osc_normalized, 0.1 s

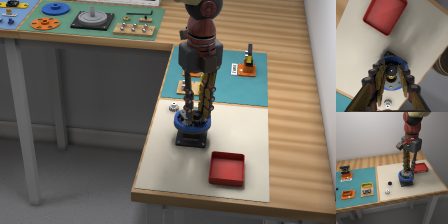R 726 210 103, 0 0 -100, -85 -53 0, 28. Camera 754 -922 849, -7 83 -56, 99 10 2

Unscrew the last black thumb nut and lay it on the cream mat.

[0.003, -0.002, 0.000, 0.000, 0.001, -0.353, 0.58]
